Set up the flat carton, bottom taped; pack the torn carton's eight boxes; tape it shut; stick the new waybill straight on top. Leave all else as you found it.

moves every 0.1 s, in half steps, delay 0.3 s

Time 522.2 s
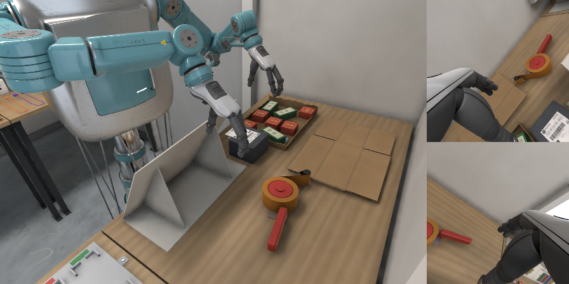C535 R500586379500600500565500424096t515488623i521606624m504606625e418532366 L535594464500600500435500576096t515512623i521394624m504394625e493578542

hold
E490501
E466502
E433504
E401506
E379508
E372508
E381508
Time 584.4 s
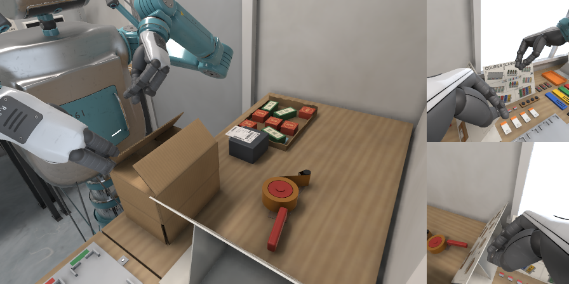C535 R458553321523580555580517442000t515541624i521551625m504549625e374558321 L456553365445570455432494573000t510448619i520462619m506455563e497565452

Li500499501m500500504
Rt501503499 Lt502496499i501505499m500500503
R502502496 Lt501502502i499493502m500500508
Li498494502
Lm500500505
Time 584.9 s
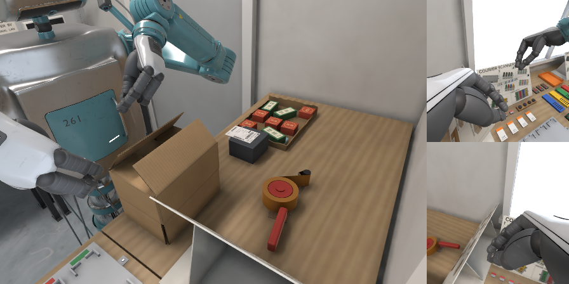C535 R456552315524580554579517441000t515541624i522550625m504549625e372558315 L455552359444570455433494574000t510457624i522450623m506456566e498565443

Lt501500500i498498501
Lt502499499
Ri500498499 Li498501500
hold
Lt501501500i499500500m500500501
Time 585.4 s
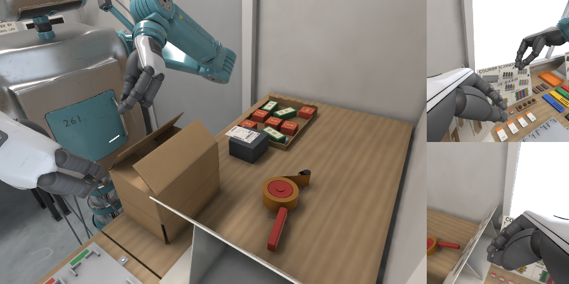C535 R456552314524580554579517441000t515541624i522550625m504549625e372558315 L455552358444570455433494574000t511459626i520445625m506456574e498565443

Lt500512503i500490503m500499510
Lt501528503i500474504m498487534
Lt501545499i503457500m498457547
Lt502538497i504463497m498443538
Lt502524497i503475496m500451517
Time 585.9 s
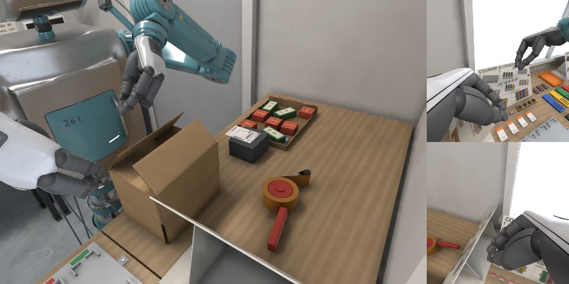C535 R456552314524580554579517441000t515541624i522551625m504549625e372558315 L455552358444570456433494574000t513461626i518443626m506456577e498565443

Lt501514496i501488497m500479502
Lm500490500
Lm500496499
hold
Lt500501500
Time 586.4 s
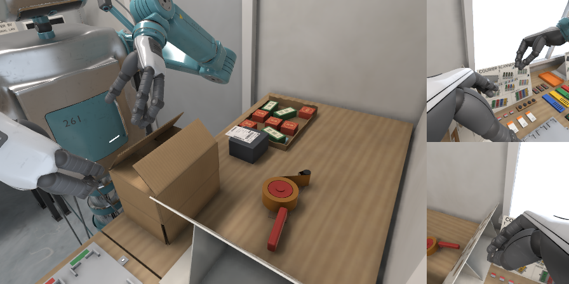C535 R456552314524580555579517441000t515541624i522551625m504549625e372558315 L455552358444570456433494574095t515507624i522396625m504398626e498565443

Ri499497499
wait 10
Rt500502499i500498499
hold
hold
hold
hold
hold
hold
hold
hold
hold
Rt501503500i499497500
hold
Rt501503499
hold
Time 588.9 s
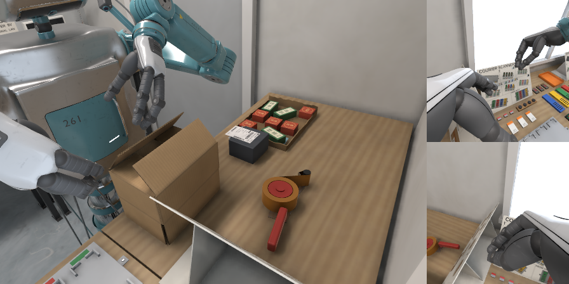C535 R456552314524580554579517441000t514541624i522551625m504549625e372558315 L455552358444570456433494574096t515512623i521394624m504394625e498565443

Rt501503499
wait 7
R510502489488494500500t501501499i500500499m500502500 L513500502512498497500t500490501i500504501m500506500
R520506479476490498500t500486502i501514503m499517503 L528500504527496495500t500485501i500510501m500511500
R529508471461484498500t500469502i502530503m499536503 L540502504541496491500t500484501i500512501m500513500
R533512466451478497500t500461500i500537500m500536500 L549510503552494489500t500487500i500512500m500513500
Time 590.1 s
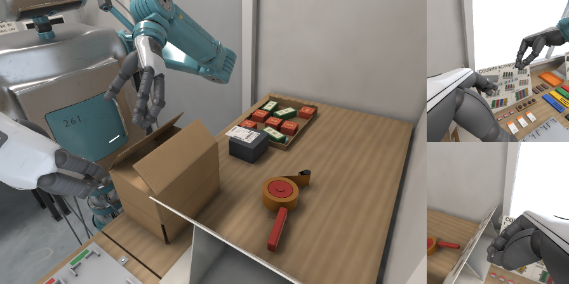C535 R456552314524580554579517441000t514541624i521551626m504549625e372558315 L455552358444570456433494574096t515512623i521394624m504394625e498565443

R534512468441476496500t501470499 L557522501562492486500t500486500i500512500m500513500e482412474
R534514475436474495500i499518497m501515498 L566536500568492482500t500487500i500512500m500512500e475398478
R533514485432474497500t500494499m500508499 L576556498566492478500t500494500i500512500m500512500e467406473
R531518493433474498500e502506499 L587576496563492476500t500496500i500505500m500505500e459432464
R532518502433476498500e495516499 L594592497553492475500t500498500i500505500m500504500e461470456
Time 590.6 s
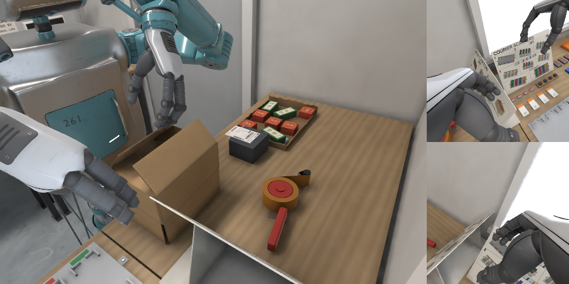C535 R463555306519595525588495452067t515505625i522586627m504587626e377555317 L466556360452586485428471564065t515491624i521411625m504412625e496550438

R528516511431476498500 L594600497543496474500t500497500m500501500e465508451
R526516524432478499500 L590608497534500472500t501487498i500510499m500504499e473534456
R525512534432478499500 L586612499526502470500t500498500i500502500m500501500e482550462
R524510546431480502500 L585614502517504471500t500502500i500499500e494556478
R519504559431480502500 L585614505513506471500
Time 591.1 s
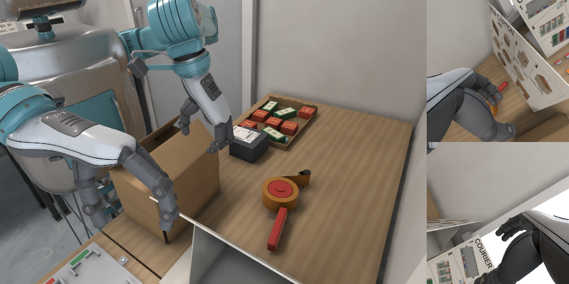C535 R472559302521593470595473485081t515499625i521595626m504595625e377558317 L489576361470590531418459540045t515483624i521423625m504423625e486536428

R514502573431482502500 L582616508506508471500
R510496578431484502500 L582616508500510469500
R503490585431488502500 L580616512495510468500
R496484589432490504500 L576614517490510469500
R488478587441494503500 L562606521489510474500
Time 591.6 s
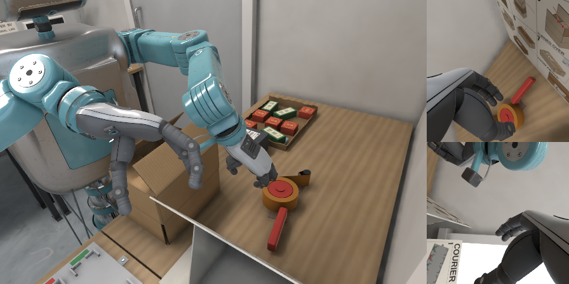C535 R477560314530558425595476520081t515499625i521595626m504595625e378560317 L513604363494588547410474536042t515481624i521424625m504424625e484550422

R485476579450496502500 L547596523490508483500
R486480562464498503500 L528578523
R491484543478500502500e521480511 L514556519496502498500
R494492520488500500500e511486507 L505530509
R497498507
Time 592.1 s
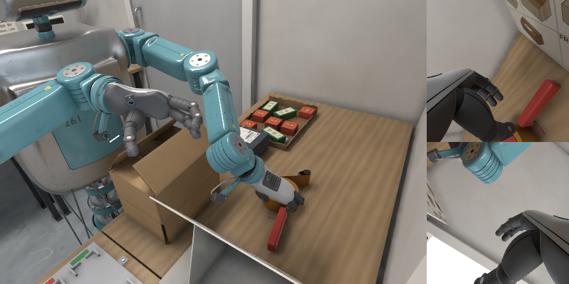C535 R476554336537510408593495536081t515499625i521595626m504595625e386558321 L532632368518589541410498544043t515482624i521424625m504424625e488566427

hold
hold
L503518505t500498500i500503500m500502500
L506536513t500496500i500505500m500504500
L509552518m500504500e497522502
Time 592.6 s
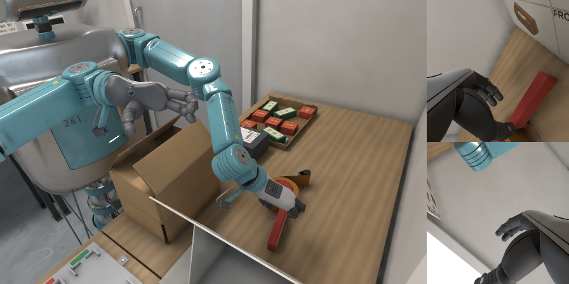C535 R475551341537500407593500537081t515499625i521595626m504595625e389555323 L534639370520590540410500545043t515482624i521424625m504424625e489570429

L513556525t500496500i500505500m500504500
L516546535t500497500m500504500
L524530546t500497500
L527514556i500502500m500501500
L528504561t501488497i500509498m500503499
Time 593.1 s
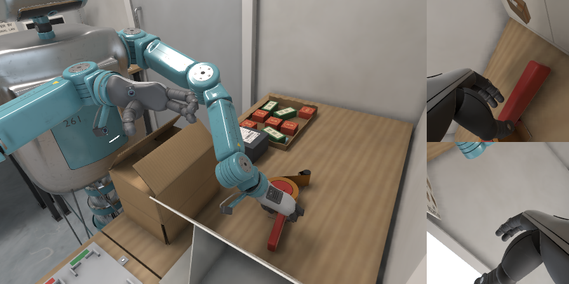C535 R475551341537500407593500537081t515499625i521595626m504595625e389556323 L536647373520590540410500545035t515479624i521429625m504428625e488574430

L530500561t499500500i500501500m500500501
L529500555t499492499i500505499m500503500
L523500545t498505502i500496501m500500501e519488535
L516500530t498505501
L501500502t497507501i500496500m500499500
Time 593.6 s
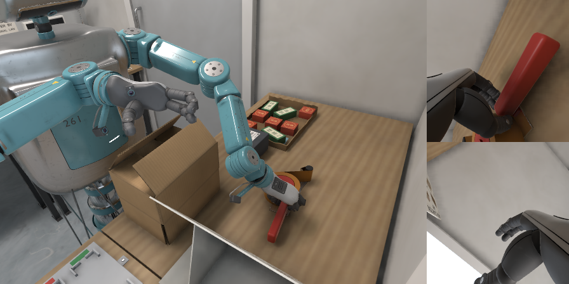C535 R475551341537500407593500537081t515499625i521595626m504595625e389556323 L543653387520590540411500545021t517470623i521436625m504432625e496574443

L485500472i500498500
L471500441t499501500
L464500426t501499500
L459500422
L462500427
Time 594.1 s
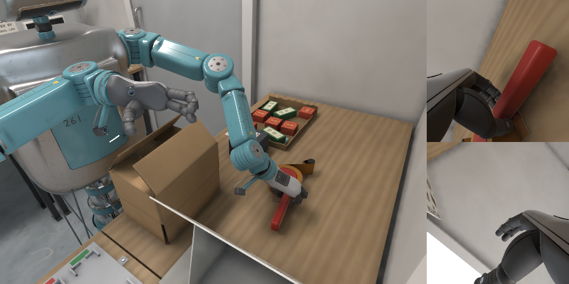C535 R475551341537500407593500537081t515499625i521595626m504595625e389555323 L545653392519590540410500545029t514476624i521432625m504432625e498573446

L471498441
L479500459t500499500
L489500478
Lt500498500
hold
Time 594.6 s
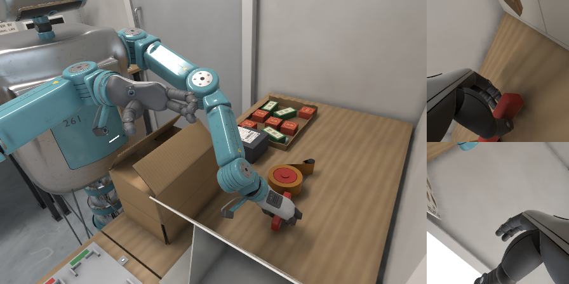C535 R475551341537500407593500537081t515499625i521595626m504595625e389555323 L536653373519590540410499544029t515476624i521431625m504432625e486578429

L500500500
L499500498i500502500m500503500
L491500496500506500500i500505500m500505500
L484500496500510500500e513488511
L487500498500508500500i500505500m500505500e511488507
Li500505500m501500500
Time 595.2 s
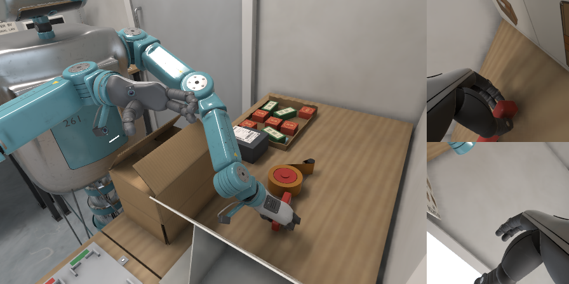C535 R475551341537500407593500537081t515499625i521595626m504595625e389555323 L534653370519590540410500545028t515475625i521432625m504432625e483578426

Li500505500m500499500
Li500505500
Lt501492498i500504498m500503499
Lt502479494i499511495m500508497
Lt503468488i499518492m500511496
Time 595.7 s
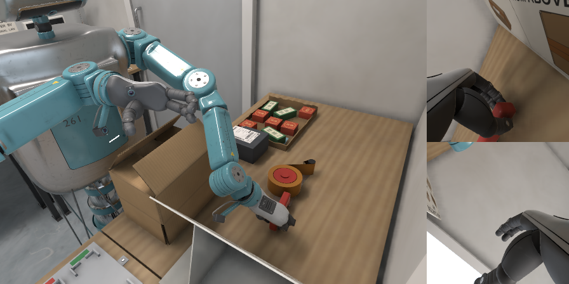C535 R475551341537500407593500537081t515499625i521595626m504595625e389555323 L532653370522590539413500549021t515474625i521438626m505437625e485577428

Lt503468487i498520491m500510496
R499500498 L499496498i498521491m500510496
R498500489 L497484495494500501500
R498502478498498501500 L494468490489500505500
R496502467 L491448482483500510500
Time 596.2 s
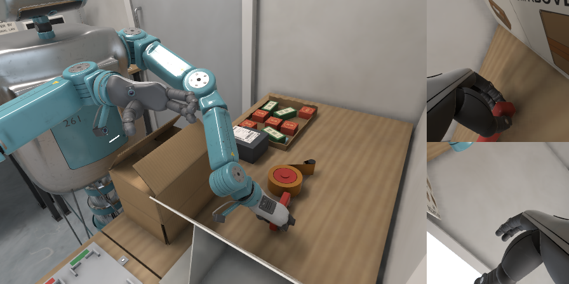C535 R475551341537500407593500537081t515499625i521595626m504595625e389555323 L532653370521590539413500549016t515471624i521440625m504439624e485577428

R495504461498496501500 L490432476478498514500
R495504454 L494414471471496518500
R494504445498496501500 L497400469466494521500e534448536
R492504437498496501500 L506388471458490523500e533446543
R492504432499494503500 L519384477454484524500t501468487e530454550
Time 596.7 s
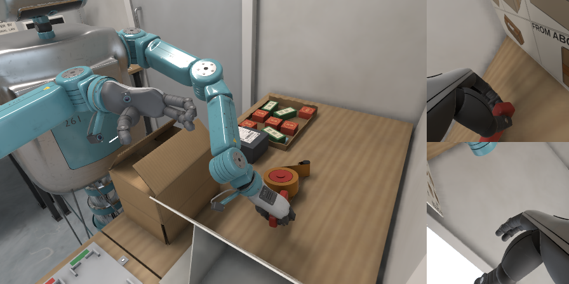C535 R474552335539499408592501539081t515499625i521595626m504595625e383556320 L530643366516595527413501549016t515471624i517440624m503441624e491570433

R493506427499494503500 L543392502454476521500e530466561
R494508424497492502500 L565404530455470518500e532476576
R494510424495488503500 L577418554456466515500e531484589
R496514432496486505500 L577424568456464513500e526490597
R504526460494486506500 L567434583454462509500e521496607
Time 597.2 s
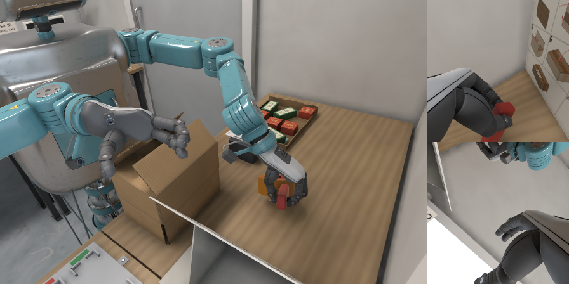C535 R473553318542499409591503542081t515499625i521595626m504595625e370557314 L533615359497599490407501538015t516471624i517440624m503441624e500558445

R516534495493486504500 L558442596455460507500e513502617
R523530533495490503500 L545452608453460503500t501468487e501508628
R524522558 L529462616451460500500e490516633
R522516571 L508468621450460495500e478514633
R523514573 L489472619453460491500
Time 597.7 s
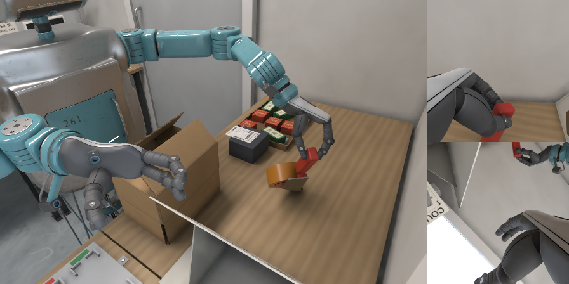C535 R474558306553497415585508552081t515499625i521595626m504595625e360559312 L552595376499586449400501504016t515471624i517440624m503441624e506556472

R523512573500502500500 L469468603453460489500
R523508573502504499500 L454456578458464488500
R521508574502504499500e562506525 L448438515474480492500
R523506573502504499500e565502530 L448426452t507469488m501512495
R524506570501506497500 L449420416500502500500
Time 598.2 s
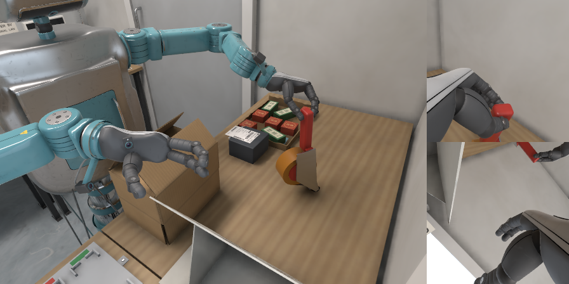C535 R480563323554496416584509553081t515499625i521595626m504595625e372563315 L554586405527555421405501468016t509471624i517441624m503438625e500560505

R526506569502506499500 L448422407500504500500
R528502572502508499500 L446426408500504500500e528478403
R528500572503508498500 L444432408500504500500t508469487e521470396
R530498573502510496500 L441438407500506500500e513470394
R533494569502510496500 L439444404e505472394
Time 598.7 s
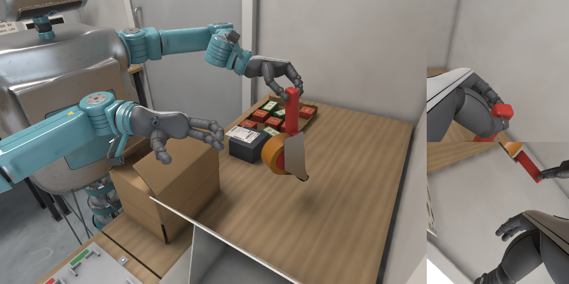C535 R486565342550497413586508550081t515499625i521595626m504595625e389565324 L540567396535544418408500460016t509471624i517441624m503438625e503558496

R534490564505514497500 L440450401500504500500e496470390
R535486554507516496500 L440458401500504500500e486472389
R538488531506514494500e544478557 L443470406499504498500e480478398
R536488506504512495500e528468539 L445478414499504498500t509469487e475482410
R528490485e512476516 L453484428500504500500e475486424
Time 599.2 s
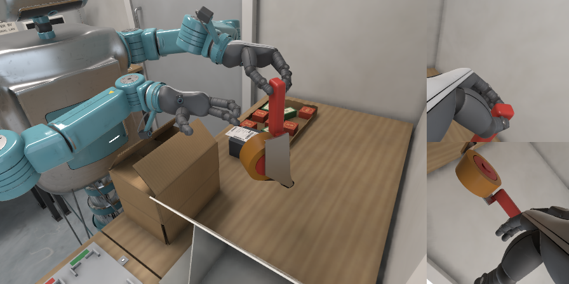C535 R495564360541498409591504541081t515499625i521595626m504595625e407566340 L525552371532545417407500464016t510471624i517441625m503439625e506551468

R518496475502502499500e499488498 L461486440e477488439
R511500472500500500500 L471490457e480492456
R508500479 L481492469499502498500e486492473
R504500488 L491496485
hold
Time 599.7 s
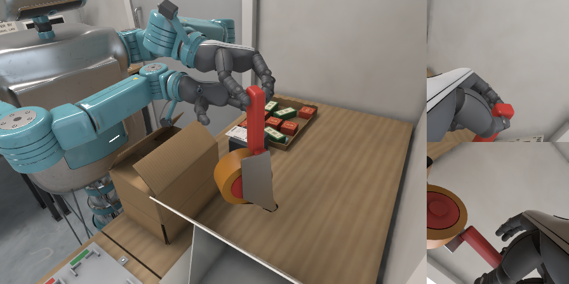C535 R502561361532500405595500532081t515499625i521595626m504595625e413561348 L512547349530545416406500467016t512471624i517441625m503439625e499546445

hold
hold
R505500481503500498500
R511502456507500496500
R519504432507500496500 L500498500499500503500
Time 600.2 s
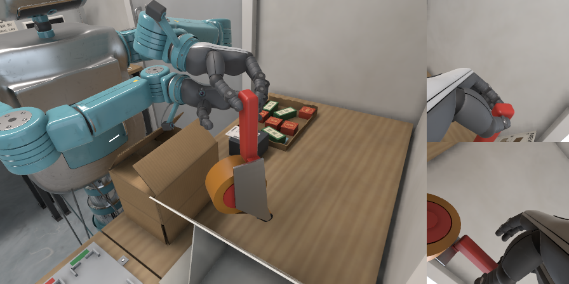C535 R504561358532500405595500532081t515499625i521595626m504595625e413560347 L509546345529544415405501468016t512471624i517441625m503440625e497545441

R524504420505500497500
R525502422
R523500430
R518500445
R512502462 L498498501
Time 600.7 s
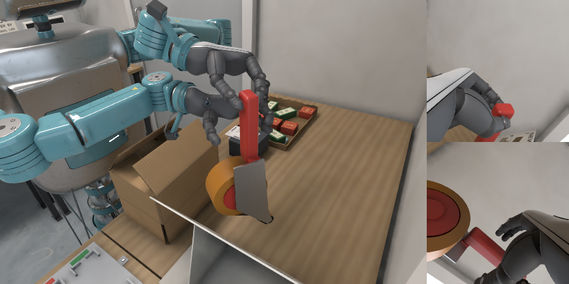C535 R507562347532503405595497532081t515499625i521595626m504595625e410561343 L509546345529544415405500468016t512471624i517441625m503440625e497545441

R506500480
R501500495
hold
hold
Rt511499500i500494500m500493500
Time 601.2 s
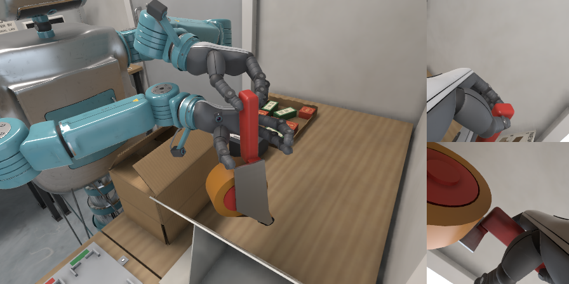C535 R512563332532504405595496532081t515499625i521595626m504595625e408562341 L509546345529545415405500468016t512471624i517441625m503440625e497545441

Rt515498499i500483500m500486500
Rt514499499i502488502m499491503
Rt513499499i502483499m500483497
Rt511499499i501483498m501483496
Rt510500499i500483498m501484496
